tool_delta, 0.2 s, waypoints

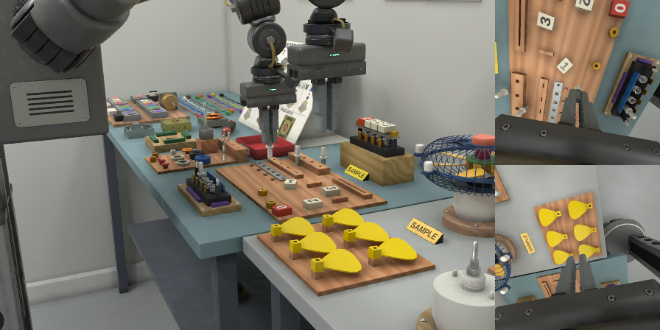R 116 201 901, 0 100 0, -93 0 -37, 8. L 37 304 1239, 1 100 0, -93 1 -37, 7. Base. Camera 1274, -1 28 96, 100 3 0

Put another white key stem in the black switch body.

R500500500500500500501 L516559502499500500493 B500500500
